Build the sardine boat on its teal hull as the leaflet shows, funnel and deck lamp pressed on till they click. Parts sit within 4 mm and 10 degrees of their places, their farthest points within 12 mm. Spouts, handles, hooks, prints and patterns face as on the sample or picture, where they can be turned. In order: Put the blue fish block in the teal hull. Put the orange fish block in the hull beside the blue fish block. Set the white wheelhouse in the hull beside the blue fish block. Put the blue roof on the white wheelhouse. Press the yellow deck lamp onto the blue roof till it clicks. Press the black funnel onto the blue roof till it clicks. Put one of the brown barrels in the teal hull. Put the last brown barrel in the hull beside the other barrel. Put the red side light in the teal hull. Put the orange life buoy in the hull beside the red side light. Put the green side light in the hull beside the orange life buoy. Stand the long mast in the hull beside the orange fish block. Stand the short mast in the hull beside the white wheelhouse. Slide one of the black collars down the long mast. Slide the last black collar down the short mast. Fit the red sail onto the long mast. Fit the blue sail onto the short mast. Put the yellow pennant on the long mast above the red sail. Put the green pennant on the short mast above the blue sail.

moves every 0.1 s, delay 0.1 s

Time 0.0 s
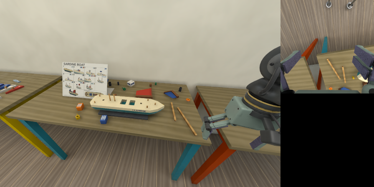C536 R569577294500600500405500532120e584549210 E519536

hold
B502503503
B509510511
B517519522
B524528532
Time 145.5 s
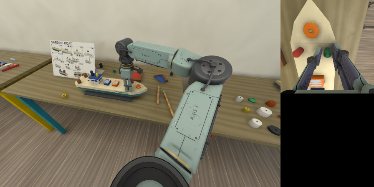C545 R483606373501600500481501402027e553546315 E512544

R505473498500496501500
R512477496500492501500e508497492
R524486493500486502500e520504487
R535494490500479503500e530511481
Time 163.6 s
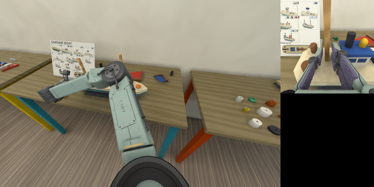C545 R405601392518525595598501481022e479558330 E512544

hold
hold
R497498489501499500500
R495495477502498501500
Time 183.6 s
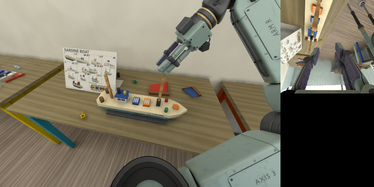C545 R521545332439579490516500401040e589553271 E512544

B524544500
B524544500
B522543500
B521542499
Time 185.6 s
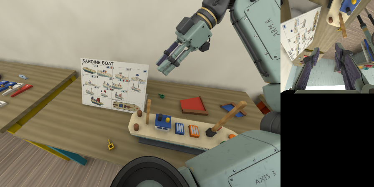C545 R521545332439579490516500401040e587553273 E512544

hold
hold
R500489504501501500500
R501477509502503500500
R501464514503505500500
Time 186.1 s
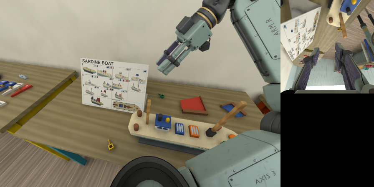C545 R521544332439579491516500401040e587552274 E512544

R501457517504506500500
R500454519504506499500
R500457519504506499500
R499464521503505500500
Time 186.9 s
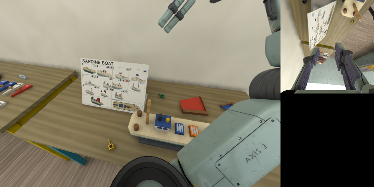C545 R520516349439579504504508400040e571531285 E512544

R490529538497493502500
R490534537497493501500
R490535536497493500500
R490537534497494500500
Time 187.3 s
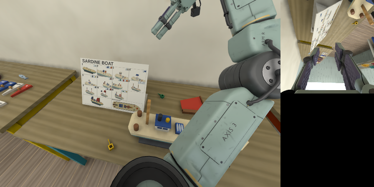C545 R516526365437578494514504401040e564536299 E512544

R489538531497495500500
R490540529498496499500
R490541528498497498500
R489542527498498498500
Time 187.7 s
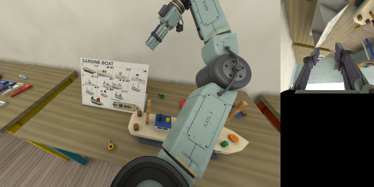C545 R512543378438577485522499402040e557543311 E512544

R489543525497499497500
R492544523
R494544522499500498500
R498546519500501499500
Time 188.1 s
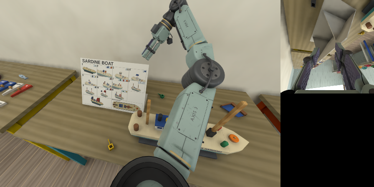C545 R507561389441579481524494403040e550551319 E512544

R501547515501502499500
R505548512502503500500
R507548511502503501500
R507549510503503501500
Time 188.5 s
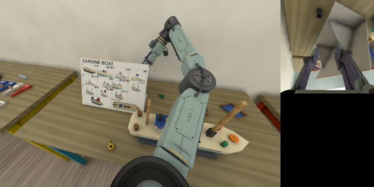C545 R507581396442579482522495403040e552561321 E512544

R507550510503503501500
R506547510503503501500
R506546509502503500500
R501535506501502500500
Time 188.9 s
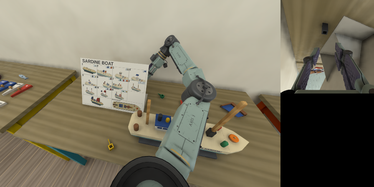C545 R510602401439579488518499402040e557572320 E512544

R497525503501501500500
R497512501
Re502505499
hold
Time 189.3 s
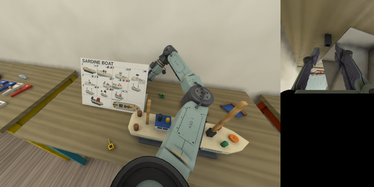C545 R510614402439579490517500401040e558578320 E512544

hold
hold
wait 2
Re501487498
Re501475497
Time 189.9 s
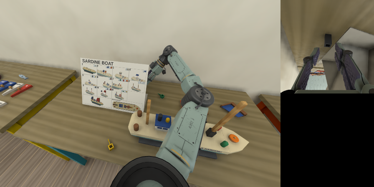C545 R510613402439579490517500401040e558578320 E512544

Re500472497
Re498475498
Re496475498
Re494476499
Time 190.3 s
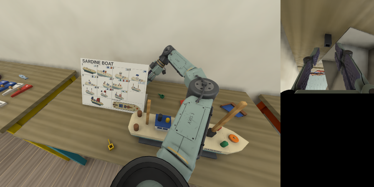C545 R510614402439579490517500401039e558568319 E512544

Re492477500
Re490476500
Re489479501
R500500500e487479501
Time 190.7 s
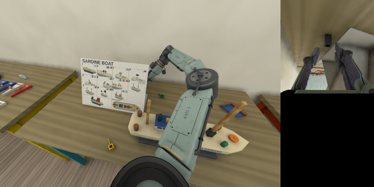C545 R510614402439579490517500401040e555558319 E512544

Re485480502
Re484481502
Re483483503
Re487488502
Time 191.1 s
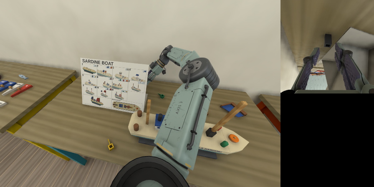C545 R510614402439579490517500401040e549549319 E512544

hold
hold
hold
R498505498500507500500
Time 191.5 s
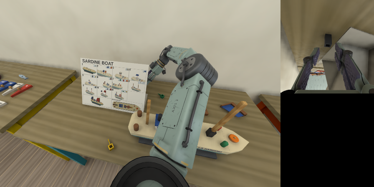C545 R510614402439579490517500401040e545546320 E512544

R495510496500512500500e516489484
R492513494500512500500e519493484
R489515496500509500500e516500489
R486518498500506500500e511507496
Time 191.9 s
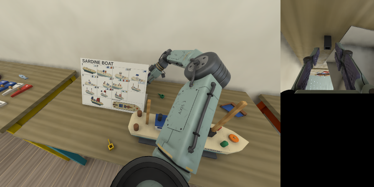C545 R507618400439579499502500400040e551544316 E512544

R486518500e507512501
R491512500
R497504500
hold
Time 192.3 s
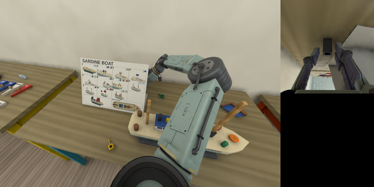C545 R503624400438579501499500400040e554547315 E512544

R500500500500500500460
hold
hold
hold
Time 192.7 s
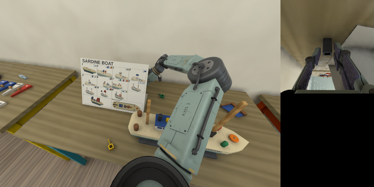C545 R503624400438579501499500400029e554547315 E512544

hold
hold
hold
hold
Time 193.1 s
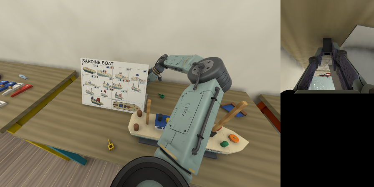C545 R503624400438579501499500400021e554547315 E512544

hold
hold
R500489500e503499498
R500475500e506497494
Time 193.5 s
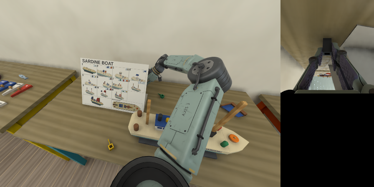C545 R502624400439579501499500400021e554547315 E512544

R500458500e508496492
R500446500e510498491
R500439500500501500500e510500492
R500437500500502501500e507501495
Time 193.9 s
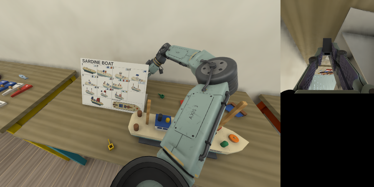C545 R502605400439579501498500400021e557545312 E512544

R500437500499502501500e502503500
R500437500499502500500e498505504
R500440498500502500500e496503505
R500445495500502501500e494495502
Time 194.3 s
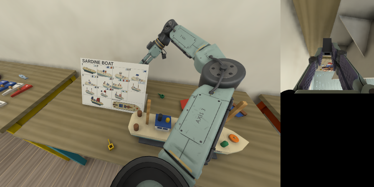C545 R503578400439579503495500400021e559546311 E512544

R500447488500502501500e497490498
R500453482e501489493
R501460474500502500500e510493487
R502466466499502500500e517494481
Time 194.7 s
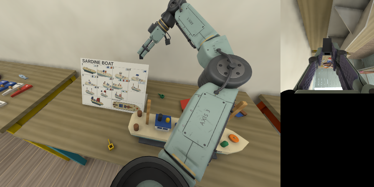C545 R503556394439579505492501400021e558543310 E512544

R503472456499502500500e525499474
R503477449500502500500e529499467
R503484442500502501500
R503490438499502501500
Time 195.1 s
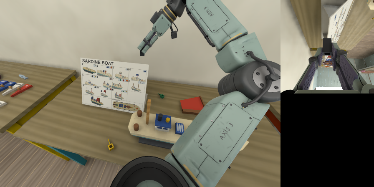C545 R504545375439579509488501401021e568541298 E512544

R503496438
R503499436499501500500
R503501435499501501500e524508451
R503503435498501501500e521511451
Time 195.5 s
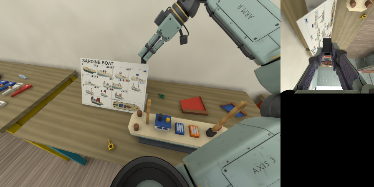C545 R506543348440579511484501401021e581541277 E512544

R503505437498501501500e517513452
R502508439499501500500e513513451
R502513445e510513450
R502518455499500500500
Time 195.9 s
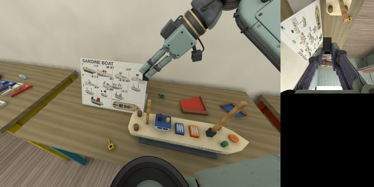C545 R507546322440579513481501402021e588546255 E512544

R501521473
R500521489
R500515497
hold
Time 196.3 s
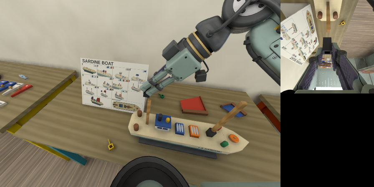C545 R508554312440579512481501402021e591552243 E512544

hold
hold
R504501499499500500500
R507503497
R508504497499500499500
